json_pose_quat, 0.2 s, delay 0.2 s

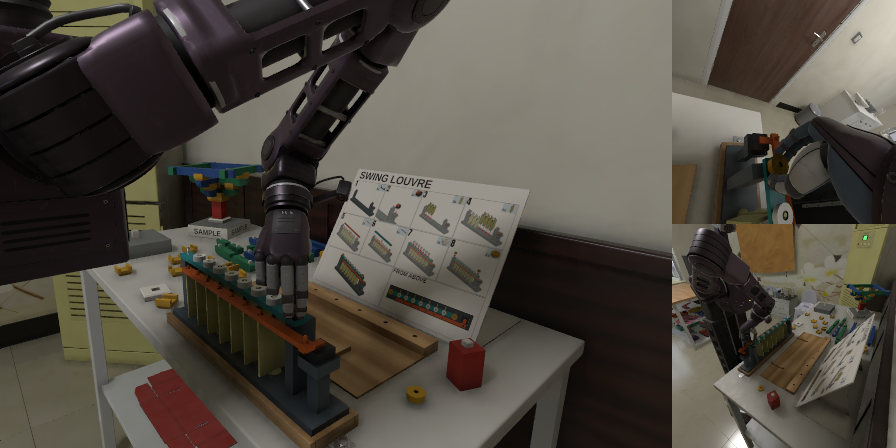R 279 -145 929, 0 0 -100, -63 -77 0, 21, tips 12 21 104, 20 55 105, 6 55 106, -8 34 55, -18 33 50. Base. Camera -4 -521 1143, 66 71 -23, 74 -67 2
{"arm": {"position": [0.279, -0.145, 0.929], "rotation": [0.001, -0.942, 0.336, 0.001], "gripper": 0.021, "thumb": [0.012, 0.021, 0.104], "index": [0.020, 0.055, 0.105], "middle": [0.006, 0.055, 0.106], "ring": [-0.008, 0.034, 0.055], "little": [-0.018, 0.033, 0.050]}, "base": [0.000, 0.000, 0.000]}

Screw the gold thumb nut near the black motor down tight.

{"arm": {"position": [0.279, -0.144, 0.928], "rotation": [0.001, -0.676, 0.737, 0.001], "gripper": 0.004, "thumb": [0.015, 0.037, 0.100], "index": [0.019, 0.049, 0.104], "middle": [0.005, 0.049, 0.103], "ring": [-0.008, 0.034, 0.052], "little": [-0.017, 0.034, 0.047]}}
